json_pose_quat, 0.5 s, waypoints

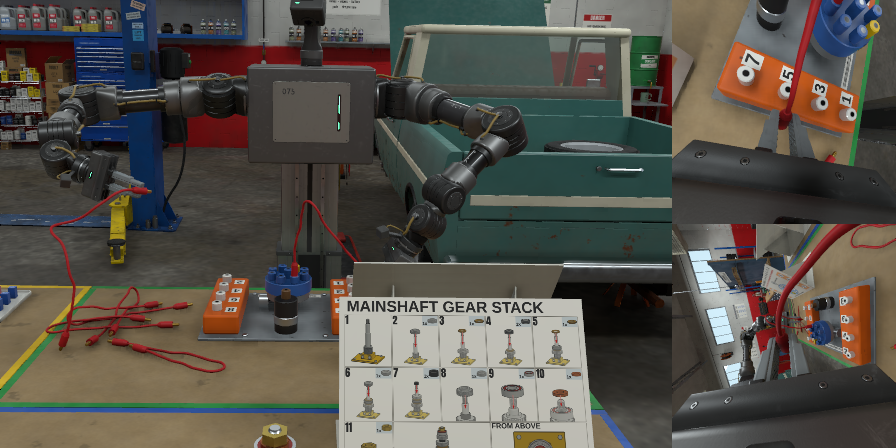R 469 -411 341, 26 93 -28, 4 -30 -95, 15. L 456 158 100, -10 -57 -82, -98 -6 17, 15. Base. Camera 2073 -21 697, -96 5 -26, 4 100 2
{"right": {"position": [0.469, -0.411, 0.341], "rotation": [0.590, -0.797, 0.059, -0.117], "gripper": 0.015}, "left": {"position": [0.456, 0.158, 0.100], "rotation": [0.258, 0.712, -0.633, 0.158], "gripper": 0.015}, "base": [0.000, 0.000, 0.000]}

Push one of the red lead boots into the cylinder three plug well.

{"right": {"position": [0.374, -0.317, 0.275], "rotation": [0.474, -0.789, -0.208, -0.331], "gripper": 0.000}, "left": {"position": [0.427, 0.156, 0.125], "rotation": [0.266, 0.719, -0.592, 0.249], "gripper": 0.000}}
